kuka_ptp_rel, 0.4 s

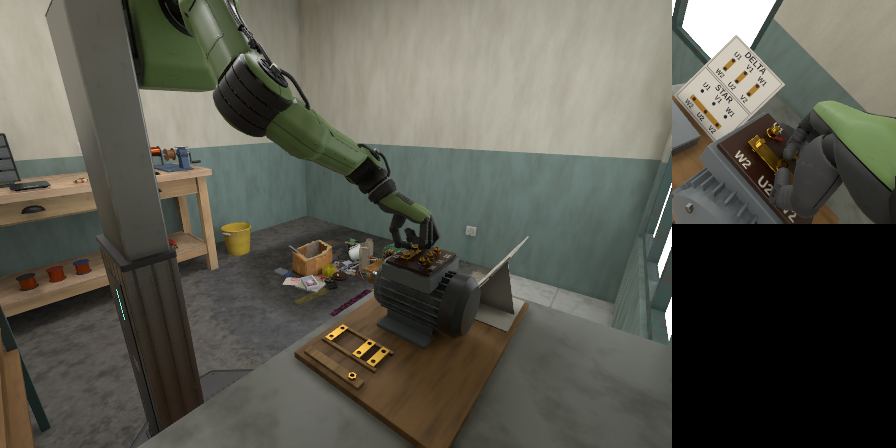R joints -27 51 97 -67 95, 298 -547 191, -1 -13 -99, 33 -94 12, 5, tips 18 33 107, 18 61 108, 6 44 73, -10 41 65. Torso joints 944. Base. Camera -271 -861 469, 68 66 -32, 70 -72 -1

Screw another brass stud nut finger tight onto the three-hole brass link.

PTP_REL {A1 -7.32, A2 6.12, A3 -0.85, A4 18.28, A5 -15.23}
GRIP(1.4)
SET_thumb({thumb_x 0.2, thumb_y 0.0, thumb_z -1.7})
SET_index({index_x 0.8, index_y -3.8, index_z -2.5})
SET_middle({middle_x 0.0, middle_y -0.2, middle_z -1.3})
SET_ring({ring_x 0.0, ring_y 0.0, ring_z -2.1})
